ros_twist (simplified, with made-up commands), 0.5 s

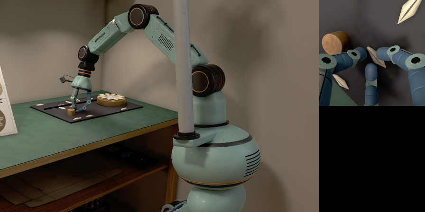R 538 142 25, -8 30 -95, 27 -91 -31, 17, tips 0 -17 147, 15 7 146, -14 7 146. Base. Camera -804 1252 518, 60 -76 -25, -77 -63 9

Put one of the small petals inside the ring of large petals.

twist: {linear: {x: 0.001, y: 0.001, z: -0.002}, angular: {x: 0.00, y: 0.00, z: 0.00}}
gripper: {position: 0.007}
thumb: {thumb_x: 0.000, thumb_y: 0.012, thumb_z: 0.000}
index: {index_x: -0.011, index_y: -0.008, index_z: -0.001}
middle: {middle_x: 0.008, middle_y: -0.003, middle_z: 0.000}
cmd_vel: {linear: {x: 0.000, y: 0.000}, angular: {z: 0.000}}
